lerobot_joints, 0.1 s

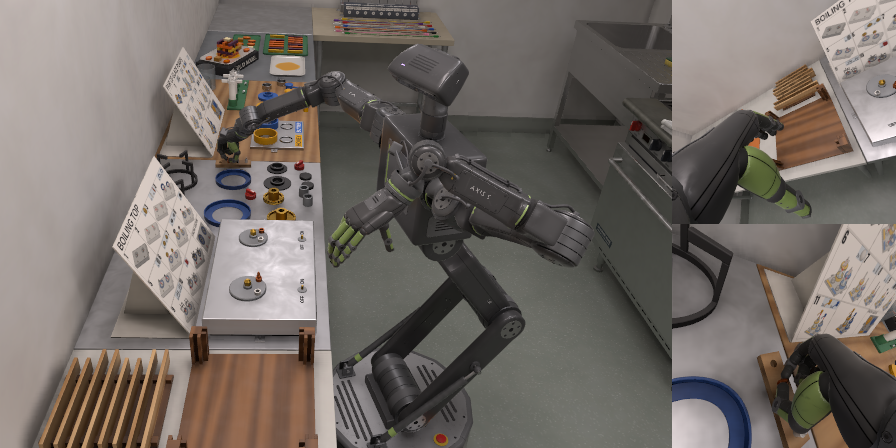R joints 100 81 -124 72 -117 47 -112, 438 -680 14, -1 0 -100, 54 -84 -1, 0, tips 18 35 106, 19 55 107, 6 43 71, -10 40 63, -22 40 57. L joints 34 111 4 120 108 -80 30, 332 373 354, 0 0 -100, -100 0 0, 96, tips 15 12 123, 21 -106 124, 4 -106 125, -13 -107 122, -28 -104 102. Torso joints 404. Base. Camera 706 1287 1060, -27 -79 -55, -95 29 5
{"right_j1.pos": 99.7, "right_j2.pos": 80.6, "right_j3.pos": -124.5, "right_j4.pos": 72.3, "right_j5.pos": -117.4, "right_j6.pos": 46.7, "right_j7.pos": -112.4, "right_grip.pos": 0, "right_thumb_x.pos": 17.6, "right_thumb_y.pos": 35.0, "right_thumb_z.pos": 105.8, "right_index_x.pos": 19.3, "right_index_y.pos": 55.5, "right_index_z.pos": 107.4, "right_middle_x.pos": 6.4, "right_middle_y.pos": 43.5, "right_middle_z.pos": 71.5, "right_ring_x.pos": -10.3, "right_ring_y.pos": 39.9, "right_ring_z.pos": 63.4, "right_little_x.pos": -21.5, "right_little_y.pos": 39.6, "right_little_z.pos": 57.0, "left_j1.pos": 34.2, "left_j2.pos": 110.6, "left_j3.pos": 3.6, "left_j4.pos": 120.1, "left_j5.pos": 108.3, "left_j6.pos": -80.3, "left_j7.pos": 29.7, "left_grip.pos": 100, "left_thumb_x.pos": 15.0, "left_thumb_y.pos": 12.0, "left_thumb_z.pos": 123.1, "left_index_x.pos": 21.1, "left_index_y.pos": -105.7, "left_index_z.pos": 124.2, "left_middle_x.pos": 4.0, "left_middle_y.pos": -106.2, "left_middle_z.pos": 125.3, "left_ring_x.pos": -12.6, "left_ring_y.pos": -106.9, "left_ring_z.pos": 121.5, "left_little_x.pos": -28.2, "left_little_y.pos": -104.4, "left_little_z.pos": 102.2, "t1.pos": 404.0, "forward.pos": 0.0, "left.pos": 0.0, "turn_left.pos": 0.0}

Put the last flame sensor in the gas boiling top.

{"right_j1.pos": 99.7, "right_j2.pos": 80.7, "right_j3.pos": -124.4, "right_j4.pos": 72.6, "right_j5.pos": -117.6, "right_j6.pos": 46.9, "right_j7.pos": -112.0, "right_grip.pos": 0, "right_thumb_x.pos": 17.7, "right_thumb_y.pos": 37.0, "right_thumb_z.pos": 104.8, "right_index_x.pos": 19.3, "right_index_y.pos": 52.5, "right_index_z.pos": 106.4, "right_middle_x.pos": 6.5, "right_middle_y.pos": 43.5, "right_middle_z.pos": 68.5, "right_ring_x.pos": -10.3, "right_ring_y.pos": 39.9, "right_ring_z.pos": 60.4, "right_little_x.pos": -20.5, "right_little_y.pos": 40.6, "right_little_z.pos": 55.0, "left_j1.pos": 34.2, "left_j2.pos": 110.6, "left_j3.pos": 3.6, "left_j4.pos": 120.1, "left_j5.pos": 108.3, "left_j6.pos": -80.3, "left_j7.pos": 29.7, "left_grip.pos": 100, "left_thumb_x.pos": 15.0, "left_thumb_y.pos": 12.0, "left_thumb_z.pos": 123.1, "left_index_x.pos": 21.1, "left_index_y.pos": -105.7, "left_index_z.pos": 124.2, "left_middle_x.pos": 4.0, "left_middle_y.pos": -106.2, "left_middle_z.pos": 125.3, "left_ring_x.pos": -12.6, "left_ring_y.pos": -106.9, "left_ring_z.pos": 121.5, "left_little_x.pos": -28.2, "left_little_y.pos": -104.4, "left_little_z.pos": 102.2, "t1.pos": 404.0, "forward.pos": 0.0, "left.pos": 0.0, "turn_left.pos": 0.0}
